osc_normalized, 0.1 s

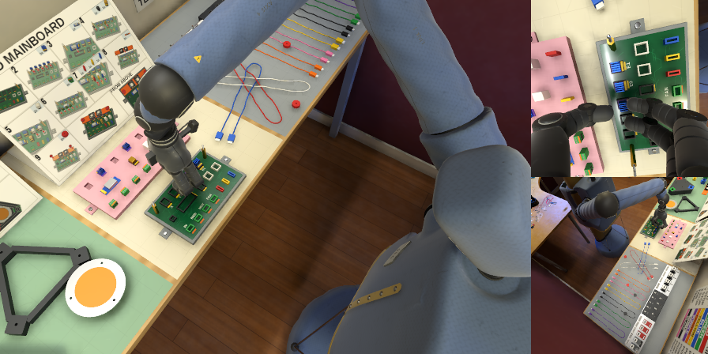R 675 44 781, 4 -4 -100, -98 20 -4, 17, tips 0 -20 158, 15 20 160, -15 18 160. Base. Camera 233 352 1618, 27 -44 -85, -83 -56 3

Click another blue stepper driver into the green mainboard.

[0.051, 0.000, 0.022, 0.015, 0.002, 0.223, 0.78, 0.000, 0.000, 0.000, 0.000, 0.000, 0.000, 0.000, 0.000, 0.000, 0.000, 0.000, 0.000]
